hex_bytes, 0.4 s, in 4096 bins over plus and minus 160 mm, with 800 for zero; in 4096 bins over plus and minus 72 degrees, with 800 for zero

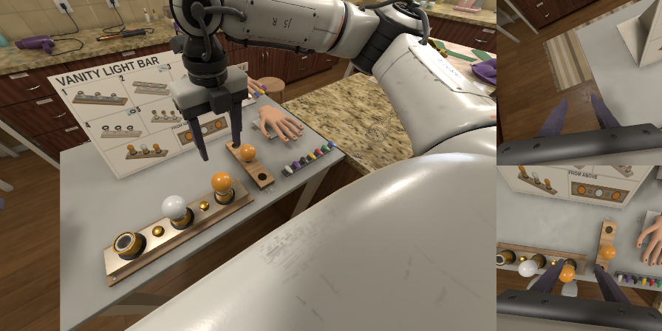R -66 308 300, 0 100 0, 83 0 55, 77. L -569 342 158, -23 94 25, 92 13 36, 57. Base. Head -32 52. Camera 1331, 0 78 62, 100 0 0

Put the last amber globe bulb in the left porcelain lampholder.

8909EC8577FD7F663966F8008008008008008008D1800800800800800
